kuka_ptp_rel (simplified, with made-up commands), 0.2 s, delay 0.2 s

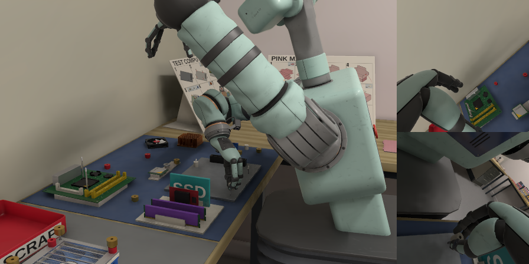R joints 82 40 -57 130 121 -83 -3, 292 19 38, -1 5 -100, -63 77 5, 7, tips 13 30 104, 20 50 105, 5 49 105. L joints 151 44 -78 94 138 -116 122, 461 -33 343, 0 0 -100, -100 0 0, 81, tips 13 10 103, 18 -89 104, 3 -90 105. Torso joints 119. Base. Camera 82 979 449, 28 -92 -27, -96 -29 0

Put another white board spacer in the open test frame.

R: PTP_REL {A1 -0.82, A2 -0.11, A3 -0.48, A4 -0.12, A5 -0.93, A6 0.13, A7 -0.51}
R: GRIP(0.0)
